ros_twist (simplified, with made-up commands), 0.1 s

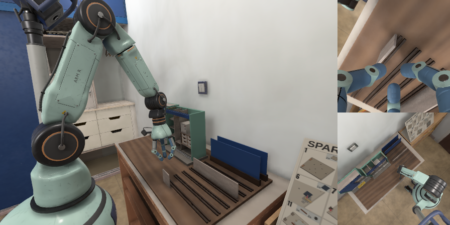R 353 35 140, 2 -14 -99, 99 13 0, 22, tips 0 -20 147, 17 9 147, -17 10 146. Base. Camera 68 -535 476, 48 85 -21, 86 -50 -8

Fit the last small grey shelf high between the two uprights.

twist: {linear: {x: -0.025, y: -0.049, z: -0.061}, angular: {x: 0.36, y: -0.02, z: -0.41}}
gripper: {position: 0.022}
thumb: {thumb_x: 0.000, thumb_y: 0.000, thumb_z: 0.000}
index: {index_x: 0.000, index_y: 0.000, index_z: 0.000}
middle: {middle_x: 0.000, middle_y: 0.000, middle_z: 0.000}
cmd_vel: {linear: {x: 0.000, y: 0.000}, angular: {z: 0.00}}
